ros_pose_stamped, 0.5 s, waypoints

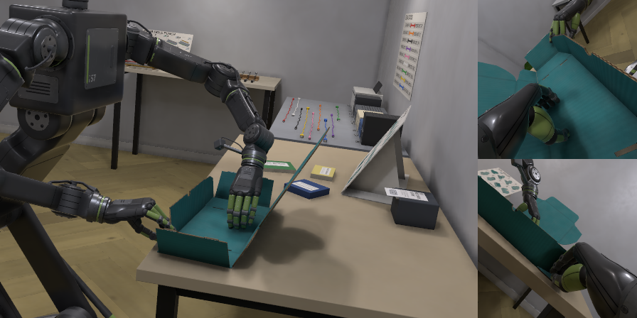R 359 -174 782, 66 17 -73, 69 25 68, 0, tips 15 41 123, 21 51 126, 5 48 125, -12 51 122, -28 87 109. L 479 34 778, 3 -1 -100, 0 100 -1, 57, tips 15 -11 125, 21 -83 126, 4 -83 125, -12 -83 122, -28 -85 110. Base. Camera 764 -1268 1293, -22 94 -26, 96 25 11
right_pose: {position: {x: 0.3586, y: -0.1735, z: 0.7822}, orientation: {x: 0.545, y: 0.753, z: 0.283, w: 0.235}}
right_gripper: {position: 0.0000}
right_thumb: {thumb_x: 0.0147, thumb_y: 0.0414, thumb_z: 0.1232}
right_index: {index_x: 0.0214, index_y: 0.0512, index_z: 0.1256}
right_middle: {middle_x: 0.0045, middle_y: 0.0484, middle_z: 0.1250}
right_ring: {ring_x: -0.0124, ring_y: 0.0510, ring_z: 0.1218}
right_little: {little_x: -0.0285, little_y: 0.0874, little_z: 0.1091}
left_pose: {position: {x: 0.4794, y: 0.0341, z: 0.7777}, orientation: {x: -0.001, y: 1.000, z: -0.005, w: 0.013}}
left_gripper: {position: 0.0570}
left_thumb: {thumb_x: 0.0150, thumb_y: -0.0110, thumb_z: 0.1245}
left_index: {index_x: 0.0208, index_y: -0.0835, index_z: 0.1261}
left_middle: {middle_x: 0.0043, middle_y: -0.0825, middle_z: 0.1252}
left_ring: {ring_x: -0.0121, ring_y: -0.0831, ring_z: 0.1215}
left_little: {little_x: -0.0275, little_y: -0.0851, little_z: 0.1097}
base: {forward: 0.0000, left: 0.0000, turn_left: 0.000}

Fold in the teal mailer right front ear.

right_pose: {position: {x: 0.3918, y: -0.1664, z: 0.7869}, orientation: {x: 0.454, y: 0.857, z: 0.210, w: 0.124}}
right_thumb: {thumb_x: 0.0148, thumb_y: 0.0436, thumb_z: 0.1225}
right_index: {index_x: 0.0210, index_y: 0.0486, index_z: 0.1247}
right_middle: {middle_x: 0.0035, middle_y: 0.0496, middle_z: 0.1250}
right_ring: {ring_x: -0.0124, ring_y: 0.0512, ring_z: 0.1217}
right_little: {little_x: -0.0278, little_y: 0.0855, little_z: 0.1091}
left_pose: {position: {x: 0.4766, y: 0.0362, z: 0.7696}, orientation: {x: -0.007, y: 1.000, z: 0.003, w: 0.011}}
left_gripper: {position: 0.0404}
left_thumb: {thumb_x: 0.0175, thumb_y: -0.0151, thumb_z: 0.1250}
left_index: {index_x: 0.0208, index_y: -0.0782, index_z: 0.1252}
left_middle: {middle_x: 0.0038, middle_y: -0.0836, middle_z: 0.1254}
left_ring: {ring_x: -0.0122, ring_y: -0.0830, ring_z: 0.1215}
left_little: {little_x: -0.0275, little_y: -0.0852, little_z: 0.1096}
base: {forward: 0.0001, left: -0.0004, turn_left: 0.001}
